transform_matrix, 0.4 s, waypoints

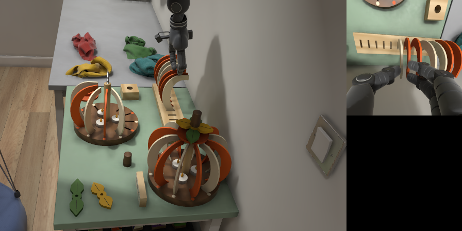R 909 -2 218, 18 13 -98, -3 99 13, 13, tips 0 -18 176, 15 17 178, -15 17 178. Base. Camera 579 -1170 830, 23 79 -57, 97 -19 13
matrix: -0.984 -0.026 0.177 0.909 -0.002 0.991 0.132 -0.002 -0.178 0.130 -0.975 0.218; gripper: 0.013; thumb: 0.000 -0.018 0.176; index: 0.015 0.017 0.178; middle: -0.015 0.017 0.178
base: 0.000 0.000 0.000

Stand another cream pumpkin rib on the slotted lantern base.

matrix: -0.984 -0.026 0.177 0.912 -0.002 0.991 0.133 -0.026 -0.179 0.130 -0.975 0.182; middle: -0.015 0.017 0.177
